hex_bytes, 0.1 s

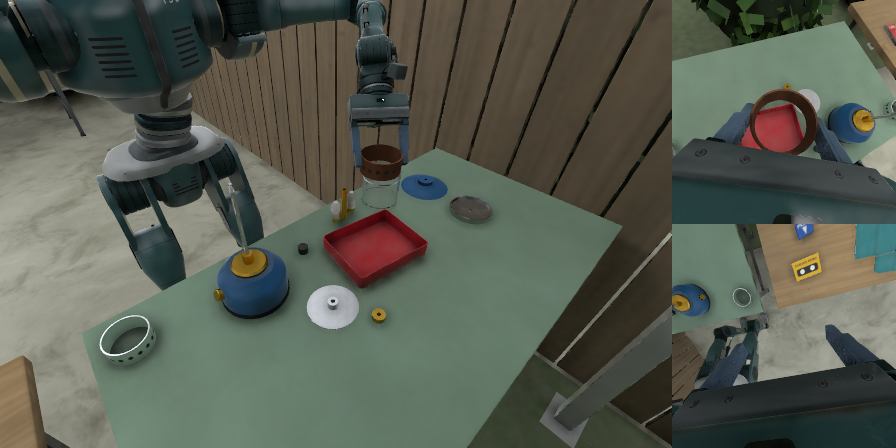R -552 116 230, 0 100 0, -76 0 -66, 110. L 88 314 563, 7 74 -67, -99 -1 -11, 80. Base. Camera 570, 0 65 76, 100 0 0

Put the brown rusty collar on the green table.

80080080080080080000073A6CB847800800800586800800800
